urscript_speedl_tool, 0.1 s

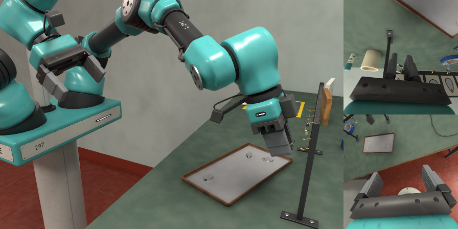R -193 143 596, 66 69 -28, -54 19 -82, 94. L 214 247 505, 38 91 -14, 50 -7 87, 19. Camera 377, 0 34 94, 100 0 0

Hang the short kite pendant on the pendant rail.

speedl(in_tool([0.000, 0.000, 0.000, 0.00, 0.00, 0.00]), a=5) # right
rq_move(0) # right
speedl(in_tool([-0.004, -0.009, -0.007, 0.28, 0.39, -0.32]), a=5) # left
rq_move(217) # left
